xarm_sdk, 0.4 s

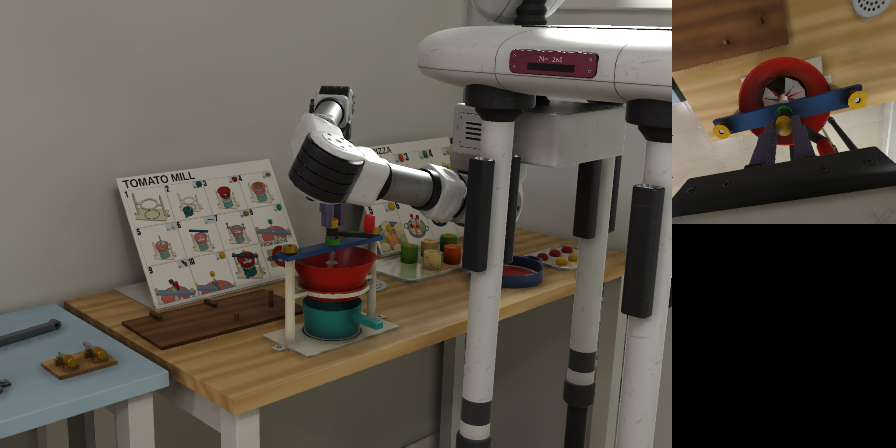R 527 98 233, 0 1 -100, -4 -100 -1, 21. Base. Camera -654 1184 622, 71 -66 -24, -68 -74 1
arm.set_servo_cartesian([526.7, 98.4, 233.3, -179.7, -0.2, -2.3])
arm.set_gripper_position(161)
base.move(0.0, 0.0, 0.0)

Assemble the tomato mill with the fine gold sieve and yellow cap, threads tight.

arm.set_servo_cartesian([526.7, 98.4, 230.7, -179.7, -0.2, -3.3])
arm.set_gripper_position(354)
